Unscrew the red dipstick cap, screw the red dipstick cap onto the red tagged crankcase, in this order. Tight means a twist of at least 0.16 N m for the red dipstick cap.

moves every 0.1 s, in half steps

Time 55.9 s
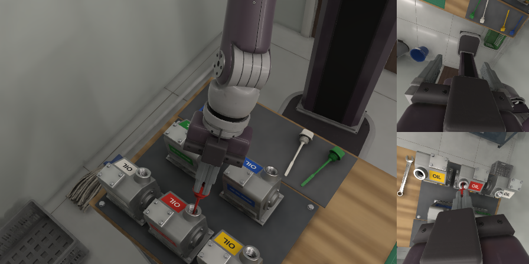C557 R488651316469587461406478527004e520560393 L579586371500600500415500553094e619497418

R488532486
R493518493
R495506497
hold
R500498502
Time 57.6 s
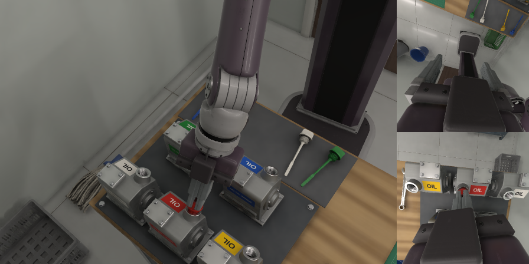C557 R484659313469587461412490547004e518574393 L579586372500600500415500553094e619497418

R500502498468584466500
R500502498466592461500
R498502498466594461500
R498502498466594461500
R498502498466594461500
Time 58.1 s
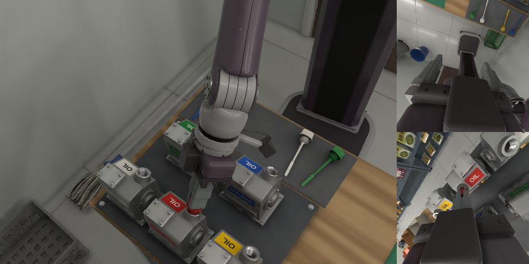C557 R484659313469587461470530591004e518574393 L579586372500600500415500553094e619497418

R498502498466594461500
R498502498466596463500
R498502498466596463500
R500502500466594461500
R500502500466594461500
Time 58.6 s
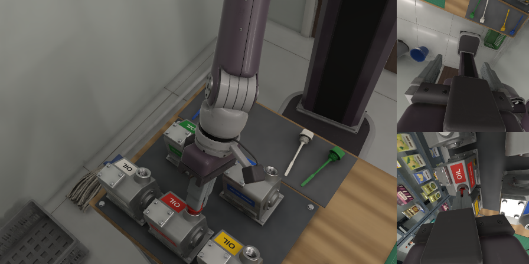C557 R484659313469586460559550564004e518574393 L579586372500600500415500553094e619497418

R500502500466594461500
R500502500468594461500
R500502500467594459500
R500502500467594459500
R500500500466594461500
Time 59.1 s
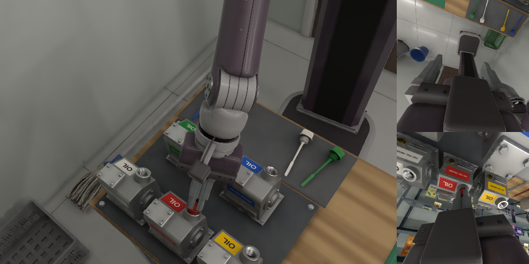C557 R484659313469586460594521472004e518574393 L579586372500600500415500553094e619497418

R500500500466594461500
R500500500465594459500
R500500500465594459500
R500498502465594459500
R502498502466594461500
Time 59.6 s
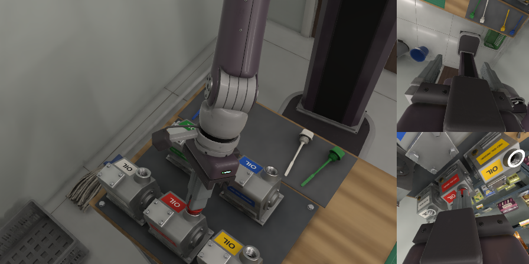C557 R484659313469586460547477414004e518574393 L579586371500600500415500553094e619497418

R502498502466594461500
R502496502466594461500
R502496502466594461500
R502496502466594461500
R502494502468594461500
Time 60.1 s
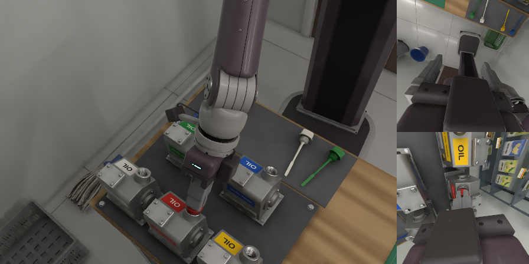C557 R484660313469586460448450431004e518574393 L579586371500600500415500553094e619497418

R502494502468594461500e501498496
R502494502468588464500
R502494502481554479500
R502494502493520493500
hold
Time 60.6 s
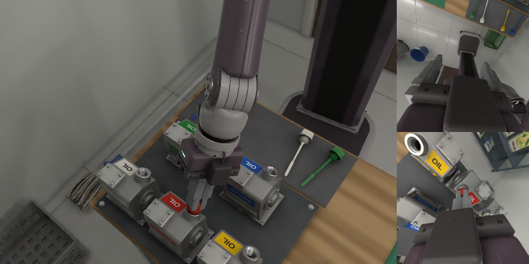C557 R484660313469586460413457475004e518573393 L579586371500600500415500553094e619497418

R502494502500500500500
hold
hold
R502494502500500500531
hold
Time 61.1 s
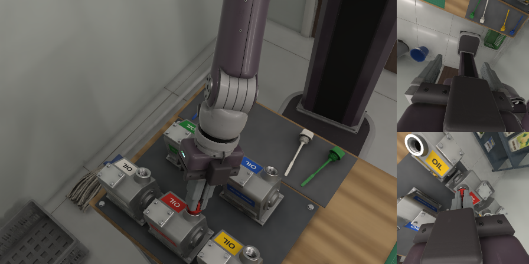C557 R484659312469586460413457475023e518573393 L579586371500600500415500553094e619497418

hold
hold
R501498504503494504500
R501498504515460518500
R501498504530422534500
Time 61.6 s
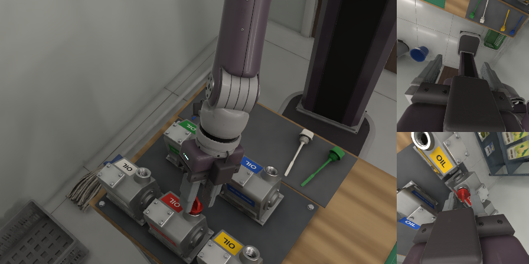C557 R484659312469586461419454463035e519573393 L579586371500600500415500553094e619497418

R501498504535404541500
R500498502535402541500
R500498502537402541500
R500498502537400543500
R500498502535400543500
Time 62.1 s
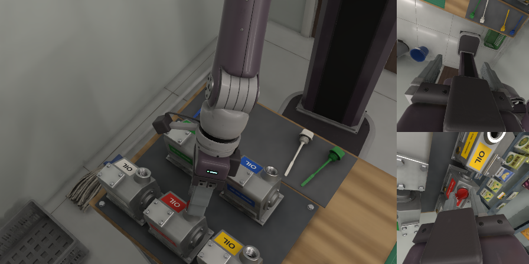C557 R484659312469587461512463408035e519573393 L579586371500600500415500553094e619497418

R501498504535402541500
R500498502535402541500
R500498502535400541500
R500498502535400543500
R501496504535402543500
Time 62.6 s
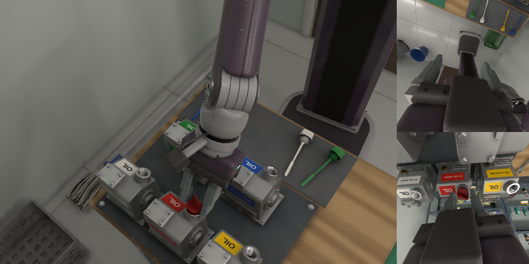C557 R484659312469586461583505445035e518573393 L579586371500600500415500553094e619497418

R501496504537402541500
R500498502537400541500
R500498502535400541500
R500498502535402541500
R500498502535402543500
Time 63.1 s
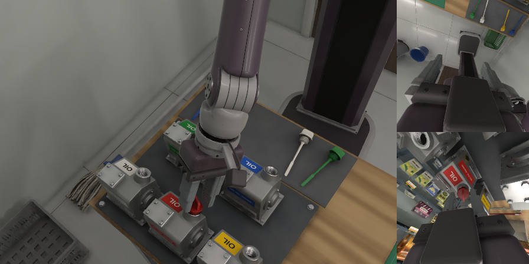C557 R484659312469587461576547544035e518573393 L579586371500600500415500553094e619497418

R501498504535402543500
R501498504537402541500
R500498502537400541500
R500498502537400541500
R501498504535402543500
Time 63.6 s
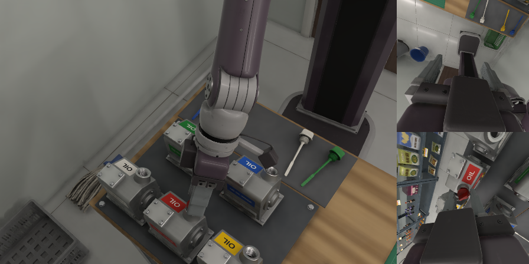C557 R484659312469587461489538592035e518574393 L579586371500600500415500553094e619497418

R503498504535402543500
R502496502537400541500
R500496502537402541500
R499498504537402541500
R501498504537400543500
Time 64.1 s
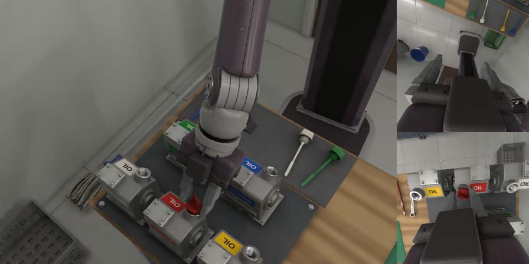C557 R484659313469587461413490548035e518573393 L579586371500600500415500553094e619497418

R500498502532406539500
R500498502520442525500
R500498502507480509500
hold
R501498504500500500500
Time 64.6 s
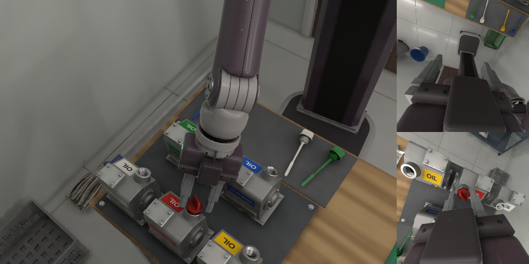C557 R484659312469587461405472513035e518573393 L579586371500600500415500553094e619497418

R501498504
R500498502500500500465
hold
hold
hold
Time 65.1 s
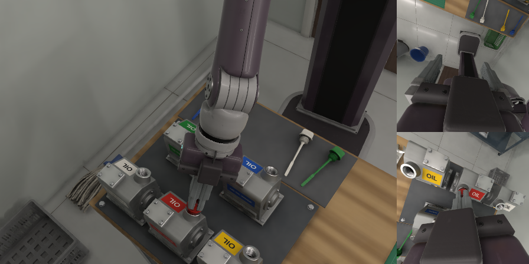C557 R484659312469587461405472513004e518574393 L579586371500600500415500553094e619497418

R501498504498508498500
R501498504485540484500
R501498504471576468500
R503498504465596459500
R503498504463600457500
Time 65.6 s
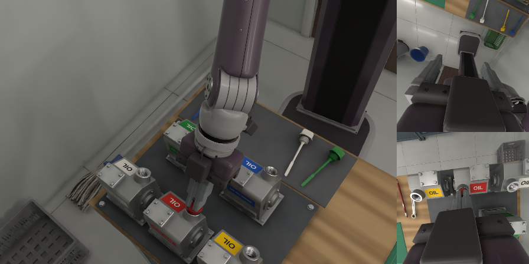C557 R484659312469587461419497558004e518573393 L579586371500600500415500553094e619497418

R503498504463598459500
R503498504463598459500
R502498502463600459500
R502498502465600459500
R502496502465600459500
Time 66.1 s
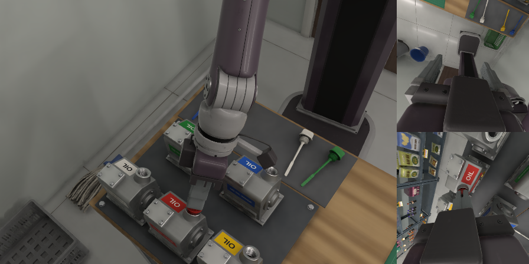C557 R484659313469587461502542591004e518574393 L579586372500600500415500553094e619497418

R502496502463600459500
R502496502463600459500
R502496502465600459500
R502496502465600459500
R502496500465600459500
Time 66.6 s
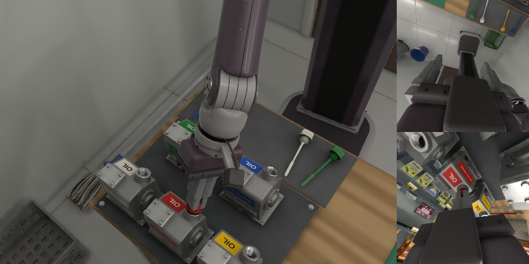C557 R484659313469587460583545533004e518574393 L579586371500600500415500553094e619497418

R502496500465600459500
R502496500465600459500e499498496
R502496500463600459500
R502496500463598459500
R502494500463598457500
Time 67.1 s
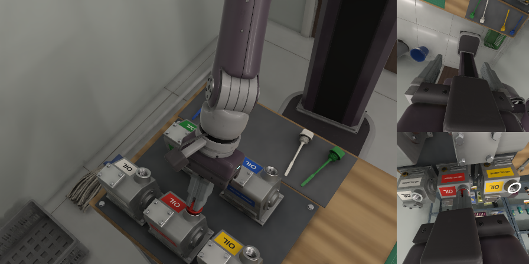C557 R484660313469587461576498435004e519574393 L579586371500600500415500553094e619497418

R500494500463598457500
R500494500463600459500
R500494500463600459500
R500494502463600459500
R500494502464600461500
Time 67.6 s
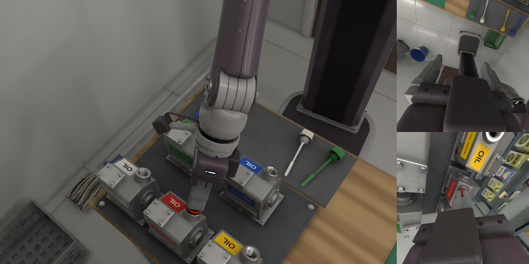C557 R484660312470587461488456411004e518574393 L579586371500600500415500553094e619497418

R500494502464600461500
R500496502463600459500
R500496502465600459500
R501496504468592462531
R501496504478558477500
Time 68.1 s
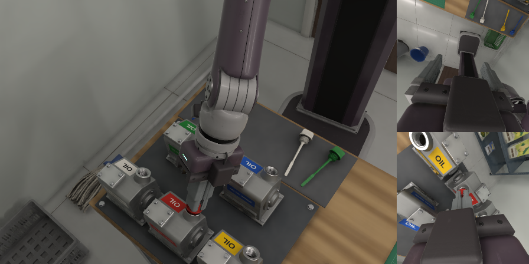C557 R484660312469587461418455465005e518574393 L579586371500600500415500553094e619497418

R501496504493522491500
R501500504500504498500
R501498504503494504500
R501500504515460518500
R501498504529422532500
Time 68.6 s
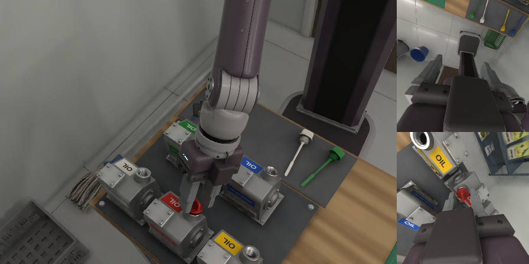C557 R484659312469586461424452456035e519574393 L579586371500600500415500553094e619497418

R500498502535404541500
R500498502535402543500
R503498504537400543500
R503498504537400541500
R500498502535402541500
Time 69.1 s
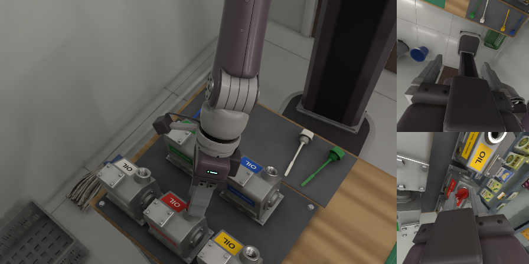C557 R484659312469587461511463408035e519574393 L579586371500600500415500553094e619497418

R498498502535402541500
R500498502535400543500
R500496502535400543500
R500496502537402541500
R500498502537402541500
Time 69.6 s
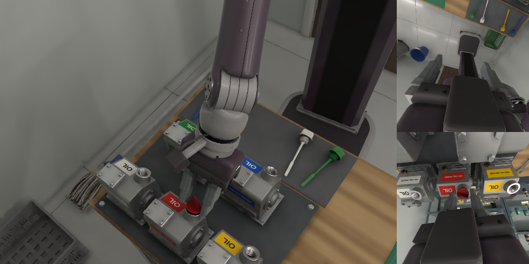C557 R484659312469587461587510452035e518574393 L579586371500600500415500553094e619497418

R500498502535402541500
R501498504535400543500
R501498504535400541500
R502498502535402541500
R500498502535402541500
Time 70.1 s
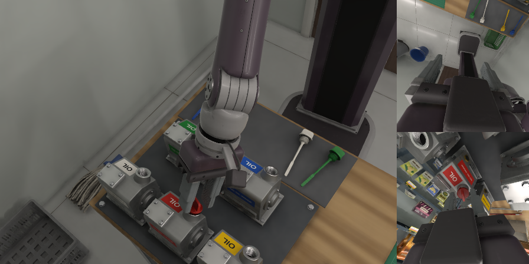C557 R484659312469586461582545535035e518574393 L579586371500600500415500553094e619497418

R501498504537400543500
R501498504537400543500
R500498502537402541500
R500498502537402541500
R500496502535400541500
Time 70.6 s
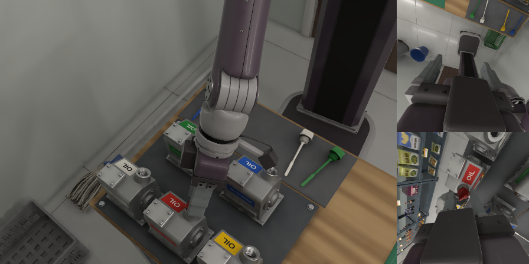C557 R484659312469587461489537592035e518574393 L579586371500600500415500553094e619497418

R501496504535400541500
R501498504535402543500
R501498504537402543500
R500498502537402543500
R500498502537402541500
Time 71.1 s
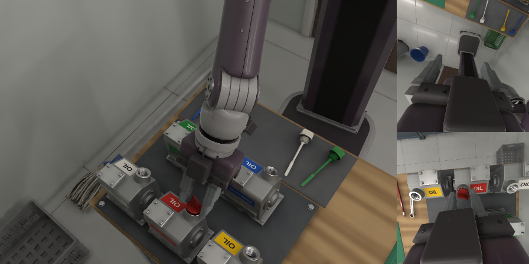C557 R484659312469587461413490548035e519574393 L579586371500600500415500553094e619497418

R502498502534408539500
R500498502520442525500
R501498504507478509500
hold
hold
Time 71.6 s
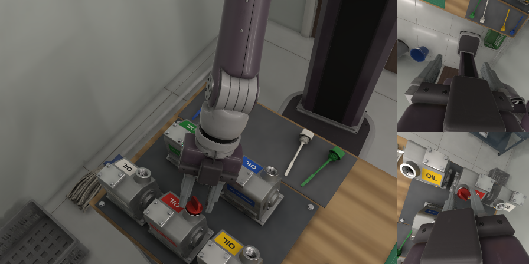C557 R484659312469587461405472513035e518574393 L579586371500600500415500553094e619497418

R500498502500500500465
hold
hold
hold
R501496504497508496500
